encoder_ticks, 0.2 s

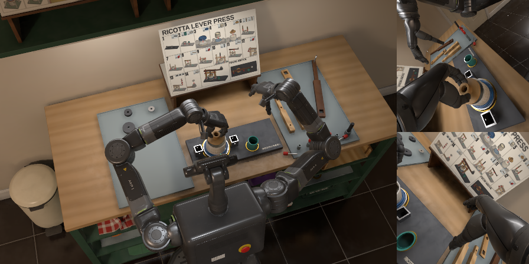R joints 77 66 -23 110 80 -100 18, 486 -358 182, 0 1 -100, 97 26 0, 96, tips 15 -12 123, 21 106 124, 4 106 125, -13 107 122, -28 104 102. L joints 114 10 -80 92 107 -65 -9, 425 -140 146, 0 1 -100, 4 100 1, 24, tips 15 -25 124, 23 -64 125, 6 -64 125, -10 -43 55, -22 -42 51. Torso joints 146. Base. Camera -415 263 1708, 48 -18 -86, -34 -94 1
2924,2798,1791,3295,2961,916,2250,96,15,-12,123,21,106,124,4,106,125,-13,107,122,-28,104,102,3348,2156,1138,3091,3265,1310,1948,24,15,-25,124,23,-64,125,6,-64,125,-10,-43,55,-22,-42,51,146,0,0,2048

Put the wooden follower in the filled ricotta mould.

2922,2799,1792,3295,2961,917,2249,96,15,-12,123,21,106,124,4,106,125,-13,107,122,-28,104,102,3341,2158,1132,3099,3257,1321,1952,9,15,-42,120,22,-55,123,6,-55,122,-10,-44,55,-22,-42,51,146,0,0,2048
